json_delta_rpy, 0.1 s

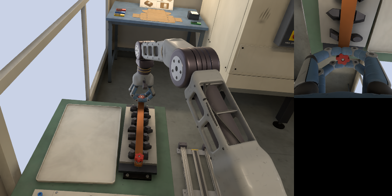R 523 -712 887, 0 1 -100, 99 11 0, 0, tips 19 -9 130, 18 3 128, -18 9 130, -18 -3 128. Base. Camera 577 201 1518, -7 -83 -56, -99 2 10

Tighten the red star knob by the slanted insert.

{"arm": {"rotation": {"roll": 0.1, "pitch": -0.5, "yaw": -1.3}}}
